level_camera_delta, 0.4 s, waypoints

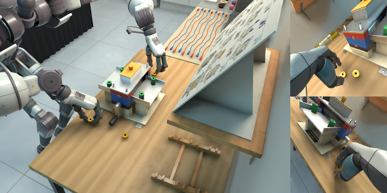R -234 786 698, 1 100 0, 100 -1 -6, 16, tips 23 42 152, 33 78 154, 8 77 153. L 58 748 1027, -1 100 1, -64 -1 77, 42, tips 21 -27 153, 34 -89 154, 9 -89 154. Base. Camera 1607, 1 68 73, 100 -1 0

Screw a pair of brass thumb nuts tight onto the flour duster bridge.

R500500500500500500485t502524491i498484494m500489495 L501503502500500500500t500500500i500500500m500501500 B500500500
